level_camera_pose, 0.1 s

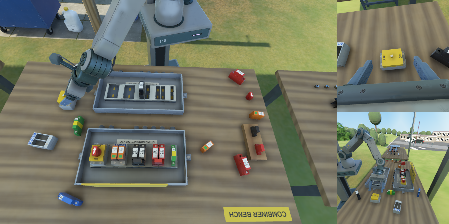R -350 525 341, -71 70 2, 3 0 100, 88. Base. Camera 606, 4 89 45, 100 -5 0
R413631335429570502503500600088 B500500500

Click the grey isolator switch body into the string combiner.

R410635335429570502502500600088
